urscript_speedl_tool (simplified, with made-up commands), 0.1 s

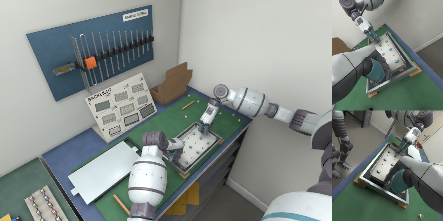R 252 886 837, 0 100 -1, -70 -1 -72, 0, tips 22 49 153, 30 67 154, 6 67 155. L 55 887 639, 0 100 0, -70 0 -71, 0, tips 21 -49 153, 29 -67 154, 6 -67 154. Base. Camera 1783, 1 65 76, 100 -1 0

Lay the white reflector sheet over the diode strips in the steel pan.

right: speedl(in_tool([-0.001, 0.009, -0.001, 0.00, 0.00, 0.00]), a=5)
right: rq_move(255)
right: set_thumb([0.000, 0.000, 0.000])
right: set_index([0.000, 0.000, 0.000])
right: set_middle([0.000, 0.000, 0.000])
left: speedl(in_tool([0.001, -0.005, -0.001, 0.00, 0.00, 0.00]), a=5)
left: rq_move(255)
left: set_thumb([0.000, 0.000, 0.000])
left: set_index([0.000, 0.000, 0.000])
left: set_middle([0.000, 0.000, 0.000])
set_base([0.000, 0.000, 0.00])
